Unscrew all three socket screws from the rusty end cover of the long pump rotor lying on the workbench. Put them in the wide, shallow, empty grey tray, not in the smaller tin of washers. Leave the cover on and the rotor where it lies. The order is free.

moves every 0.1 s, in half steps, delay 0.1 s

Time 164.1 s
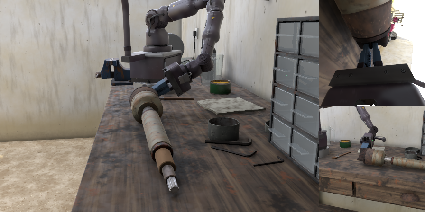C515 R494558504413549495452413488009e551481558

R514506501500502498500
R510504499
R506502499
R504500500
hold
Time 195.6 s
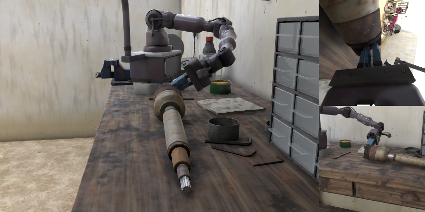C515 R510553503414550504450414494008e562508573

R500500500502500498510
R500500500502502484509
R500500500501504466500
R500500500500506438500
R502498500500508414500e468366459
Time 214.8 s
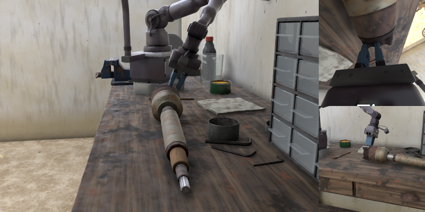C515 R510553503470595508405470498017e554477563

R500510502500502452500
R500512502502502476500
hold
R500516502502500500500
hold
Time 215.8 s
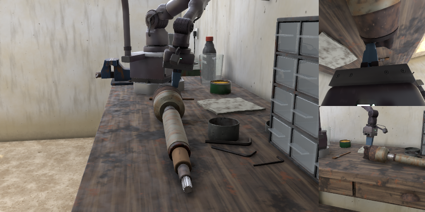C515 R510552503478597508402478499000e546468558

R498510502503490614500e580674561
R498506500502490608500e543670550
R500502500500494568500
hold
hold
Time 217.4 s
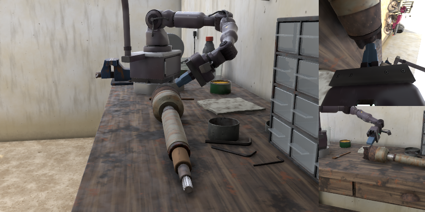C515 R513551504418557505443418493000e563501573

R499476512501502448540
R491476513501504442540e475396486
R483480512500504440526
R475484512498504440500
R467486511500506440500
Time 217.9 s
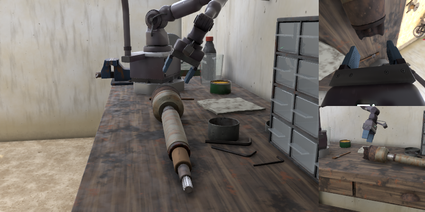C515 R510545507458590507409458495070e558475570

R463488510500506440500
R465490509501504446500e416438462
R471490509500502454500e429460468
R478492506501502468500e446476477
R488494503500502480500
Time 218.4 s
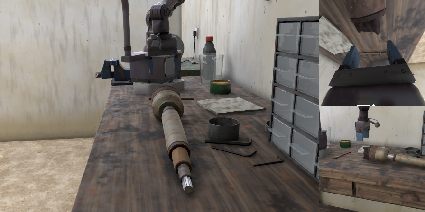C515 R501542510507599508400508499070e536455559

R494498501
R498500500500500498500
hold
hold
hold
R504502498501498506462
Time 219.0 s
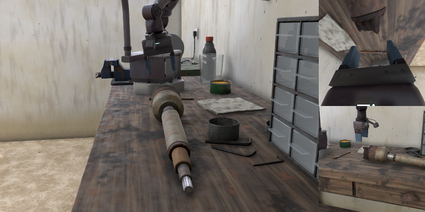C515 R500541510514599508401514499070e531453557

R508502495499496514500
R515504489500494524500
R523504484499492532500
R526508481498490540500
R528512479496490547500
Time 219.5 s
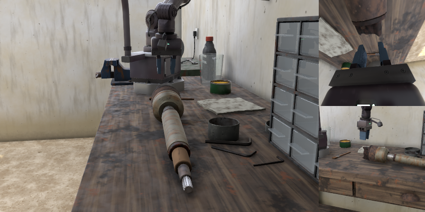C515 R505542507488599507401488493032e542459562

R527514483498492544500
R521514486498494538500
R513514491498496526500e538552515
R508512495499498516500
R504506498499500508500
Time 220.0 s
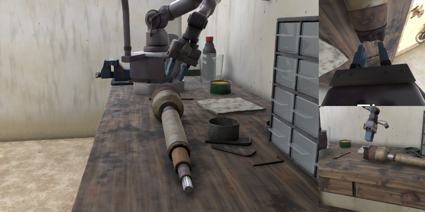C515 R510546503459591504409459489032e554472566

hold
hold
hold
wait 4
R496508500500500500486
R492518499
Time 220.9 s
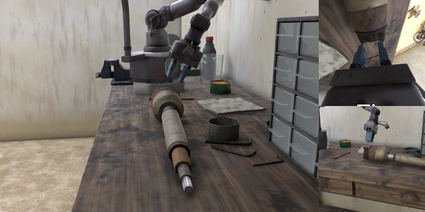C515 R510546503457590504410457489032e555474567

R488524499
R488524497
R490520499
R492516501
R494512501
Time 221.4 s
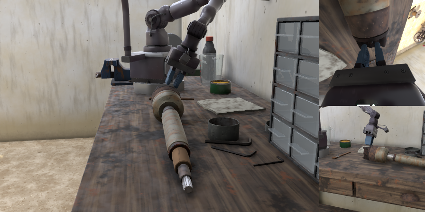C515 R507552503457590504410457489018e555476564

R496506500
R498502500
hold
hold
R500500500502500500482
hold
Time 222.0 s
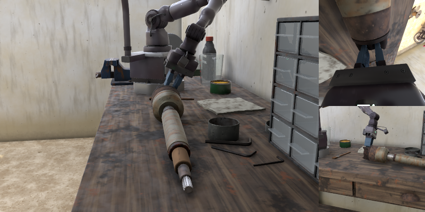C515 R506554503457590504410457489018e554477564

hold
hold
R502500502
R506500501498500504500
R508500501499500508500
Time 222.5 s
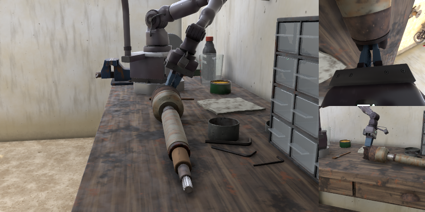C515 R507554503456590504411456489009e555478564

R508500501499500510500
R508500501499500510500
R506500501499500508500
hold
R502500502500500500500
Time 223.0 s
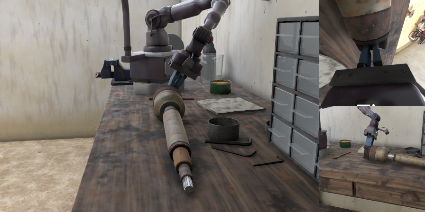C515 R508554503449586503414450489009e557481566

hold
R500500502500500502500
R500500500499500510500
R500500502498498520500
R500500502497496536500
R498500500499496550500
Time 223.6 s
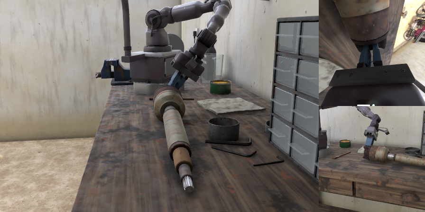C515 R508554503436577501424436489009e561489569

R498500500497496555500e523598534
R500500502495496551500
R500500502497496532500
hold
hold
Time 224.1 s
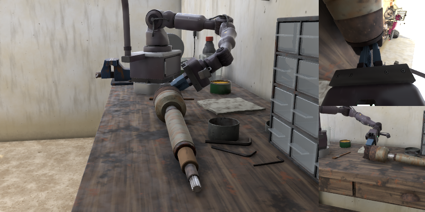C515 R509554503414551497450414487009e564505575

hold
R496498498499504488510
R496498498501506468508
R500498500502506440500
R502498500504508413500
